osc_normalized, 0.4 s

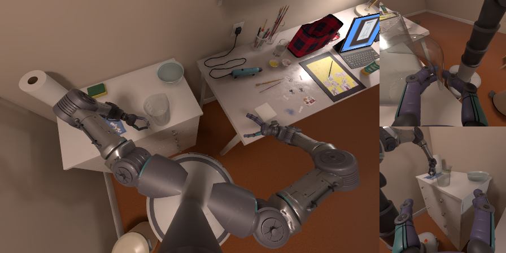R 340 -126 983, -10 99 -7, 99 10 -2, 83, tips 0 -50 96, 8 49 97, -8 49 97. L 199 306 908, 6 -89 -45, -99 0 -13, 3, tips 0 4 95, 8 -10 97, -8 -10 96. Camera 32 20 1572, 34 13 -93, 36 -93 0

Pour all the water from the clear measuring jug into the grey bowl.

[0.000, 0.000, 0.000, 0.000, 0.000, 0.000, -1.00, 0.000, 0.000, 0.000, 0.000, 0.000, 0.000, 0.000, 0.000, 0.000, 0.003, 0.000, -0.011, 0.003, 0.061, 0.000, 1.00, 0.000, 0.000, 0.000, 0.000, 0.000, 0.000, 0.000, 0.009, -0.003]
